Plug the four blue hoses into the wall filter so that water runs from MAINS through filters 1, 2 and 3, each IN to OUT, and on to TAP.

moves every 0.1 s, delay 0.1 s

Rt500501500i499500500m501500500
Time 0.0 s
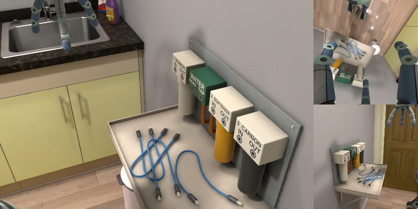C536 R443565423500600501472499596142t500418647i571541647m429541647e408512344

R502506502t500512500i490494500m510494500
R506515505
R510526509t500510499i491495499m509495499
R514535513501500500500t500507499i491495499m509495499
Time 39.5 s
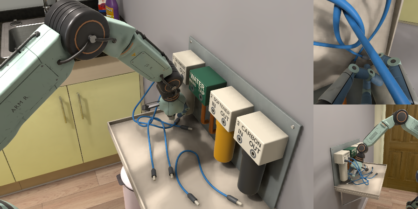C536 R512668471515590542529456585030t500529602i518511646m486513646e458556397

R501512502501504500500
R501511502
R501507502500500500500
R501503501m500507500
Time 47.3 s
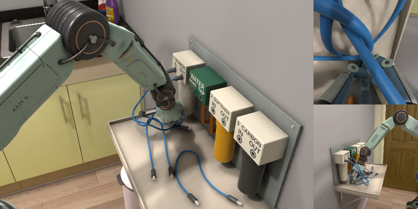C536 R511673470518589543533454582020t500528602i512505648m488505648e458556398

Ri483498492m517498492
hold
hold
R498493496
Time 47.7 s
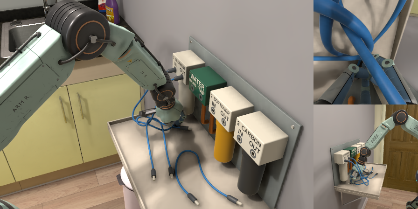C536 R511673470518589543533454582020t500528602i512505648m488505648e458556398

R496483492500501500500
R494475484500504499500
R493472477500509499500
R494474474500513499500
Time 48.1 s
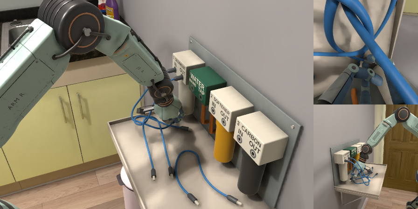C536 R509665464521589542537454580020t500528602i512505648m488505648e453546392

R496479474500515499500
R496482478500515499500
R496482482500514499500
R497482486501513499500
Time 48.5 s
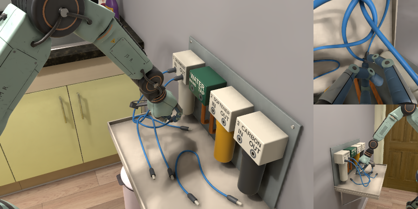C536 R508656455530588537551452572020t500528602i512505648m488505648e448538387

R497480489501513499500
R497474491501514498500
R497468493502515497500
R498464495503517497500
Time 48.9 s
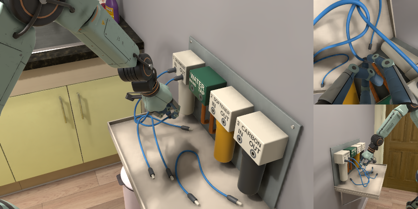C536 R506647449539587532563450559020t500528602i512505648m488505648e442531382

R499463498503517497500
R502465500503516497500
R505471501503514497500
R509481502502509498500
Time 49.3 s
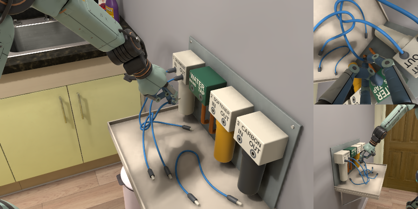C536 R506631447550583525573444540020t500528602i512505648m488505648e434525377

R510488503501504499500
R507495502
R503498501
hold
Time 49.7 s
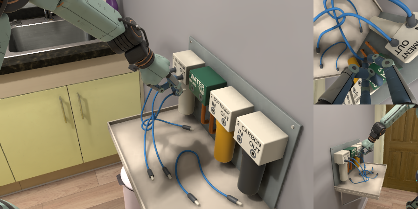C536 R510625448553582523575442532020t500528602i512505648m488505648e433524377

hold
hold
hold
hold
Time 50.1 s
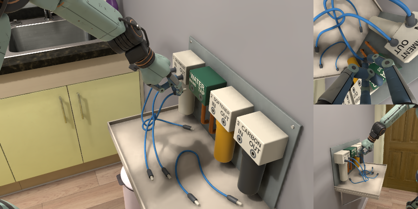C536 R510624448553582523575442532020t500528602i512505648m488505648e433524377

hold
hold
hold
hold
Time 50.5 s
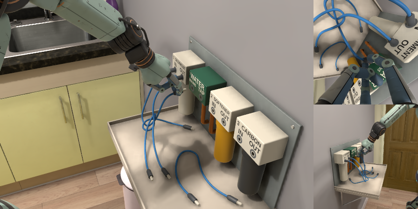C536 R510624448553582523575442532020t500528602i512505648m488505648e433524377

hold
hold
hold
hold
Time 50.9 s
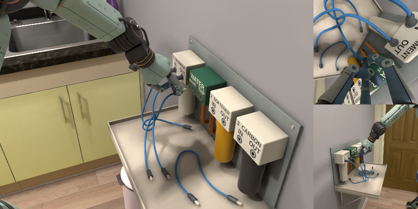C536 R510624448553582523575442532020t500528602i512505648m488505648e433524377

R505498501498499504500
R511496502496498508500
R513496503496498508500
R510498503498498506500
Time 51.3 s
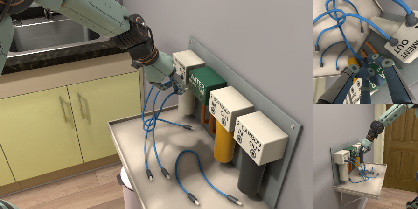C536 R513624449547586521578449536020t500528602i512505648m488505648e436526379

R506499503
R504499501
R503500501500500500500
R503500501
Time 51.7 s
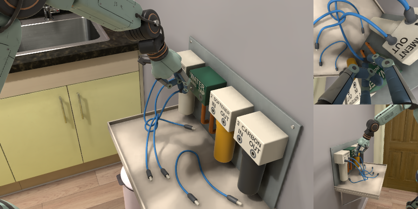C536 R515623450543588520580453538020t500528602i512505648m488505648e438527379

hold
hold
hold
R503500501
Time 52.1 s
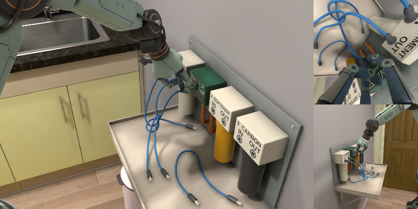C536 R516623450543588520580453538020t500528602i512505648m488505648e438528380

R506500502
R508500503
R508500503
R506500503
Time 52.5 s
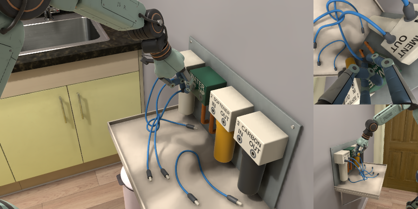C536 R518623451543588520580453538019t500528602i512502647m488503647e440529381

R504500502
hold
hold
hold
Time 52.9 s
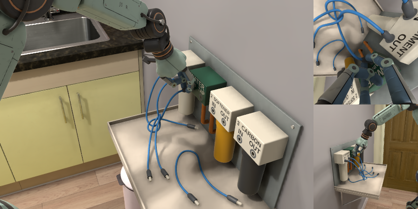C536 R518623451542588520580453538018t500528602i512501647m488502647e440529381

hold
hold
hold
hold
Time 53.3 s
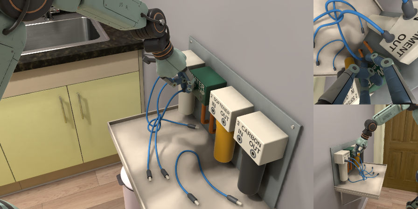C536 R518623451542588520580453538018t500528602i512501647m488502647e440529381

Rt500500497i506504500m494504500
hold
Rt500500498m494504499
Ri506504500m494504500
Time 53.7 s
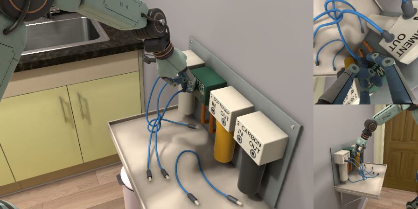C536 R519623451543588520580453538024t500528600i515503646m484504647e440529381

R500500500t500500501i504505500m496504500
Rt500500502i501505500m499504501
Rt500500502m501503500
Rt500500502i499502500
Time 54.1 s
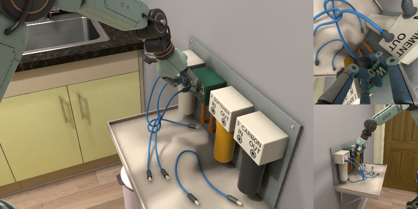C536 R519623451543588520580453538031t500528600i519508647m480508647e440529381

hold
hold
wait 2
R494503498501501498500
R487505495502503495500
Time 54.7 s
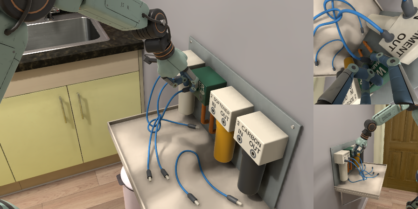C536 R519623451543588520580453538030t500528602i518510647m482510646e440529381

R485505495502504495500
R488504496502503496500
R494503498
hold
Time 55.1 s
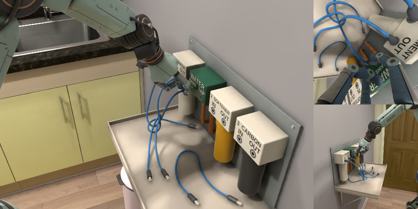C536 R514625449550584521578446532031t500528602i518510647m482510646e436526379

R500500500
hold
Ri493497501m507497501
Ri489494496m511494496
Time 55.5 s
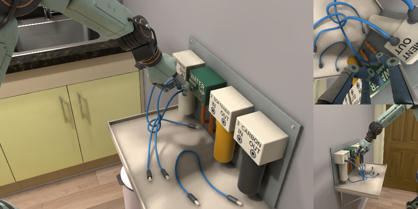C536 R514625449550584521578446532030t500528602i518510647m482510646e436526379

Ri488494495m512494495
Ri487493493m512493493
Ri489494494m511494494
Ri488494493m511494494
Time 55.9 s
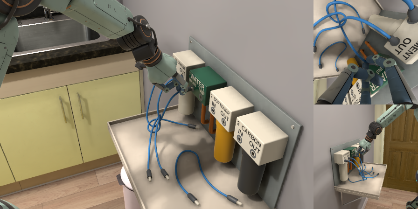C536 R514625449550584521578446532017t500528602i509504644m491505644e436527379

hold
Rt500500498m510496494
Rt500500497m510497495
Ri489497494
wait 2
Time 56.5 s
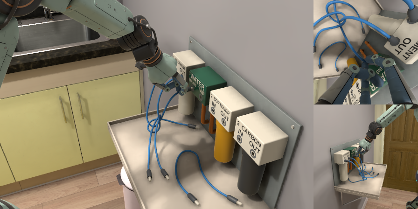C536 R514625449550584521578446532015t500528600i509503644m491503644e436527379

R503500501
R506499502
R508499503
R510500504t500500503
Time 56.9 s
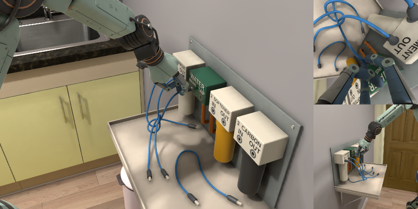C536 R515625450550584521578446532015t500528600i509498643m491499643e437527380

R512500505t500500502i490503496m509503497
R513500505t500500499i491505498m508506499
R514500506i491508499m507509500
R515500506i489507497m510507498
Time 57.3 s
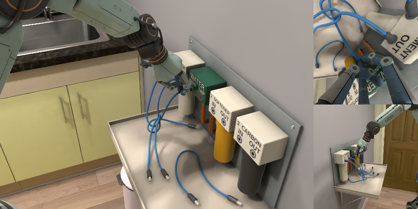C536 R518625451549585520578447533019t500528600i509491640m491492640e439529381

hold
R511501504
hold
hold
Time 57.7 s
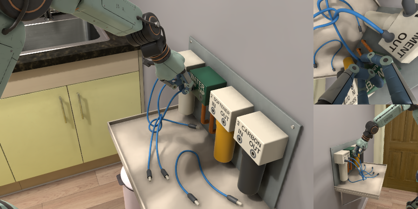C536 R519624452549585520578447532021t500528599i509490638m491490639e439529382

R504503502
R501503500
R498503499
R496503499
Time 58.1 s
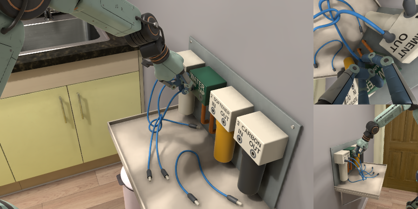C536 R518625451550584521578446532018t500528599i509493640m491493640e439529381

R495502498
R495502498i488503496m510503497
R496502499i487500494m511500495
R498501499m512498494
